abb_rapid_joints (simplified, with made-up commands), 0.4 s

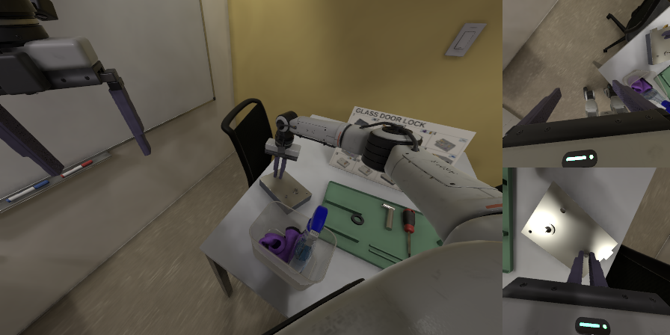R joints 74 38 -85 54 -97 79 -117, 585 -349 60, 0 1 -100, 72 69 1, 14. L joints 128 25 -105 83 -57 97 -125, 465 121 407, 0 0 -100, 0 -100 0, 128. Torso joints 372. Base. Head -23 43. Camera 146 -32 597, 67 -29 -68, -39 -92 0
T_ROB_R: MoveAbsJ [74.5,38.0,-85.4,54.3,-96.7,78.7,-117.1], v10, fine, tool0;
T_ROB_R: g_MoveTo 13.5;
T_ROB_L: MoveAbsJ [127.7,25.1,-104.8,82.8,-56.8,96.7,-124.7], v10, fine, tool0;
T_ROB_L: g_MoveTo 128.0;
Set_torso [372.2];
Set_base [0.0,0.0,0.0];
Set_head [-23.0,43.0];

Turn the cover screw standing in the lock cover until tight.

T_ROB_R: MoveAbsJ [74.7,38.2,-86.1,54.9,-96.3,78.4,-151.1], v10, fine, tool0;
T_ROB_R: g_MoveTo 0.0;
